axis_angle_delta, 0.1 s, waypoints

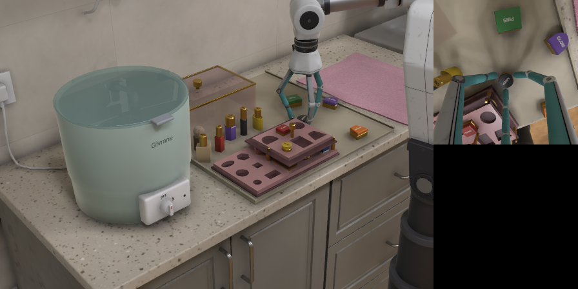R 477 -236 27, 0 0 -100, -93 -37 0, 44, tips 0 -28 199, 25 14 199, -24 14 199. Base. Camera -387 1062 879, 58 -63 -51, -75 -66 -4

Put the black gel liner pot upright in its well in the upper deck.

position: 0.0 0.0 0.0; gripper: 4.1; thumb: 0.0 0.2 0.0; index: -0.2 -0.1 0.0; middle: 0.2 -0.1 0.0
base: 0.0 0.0 0.0
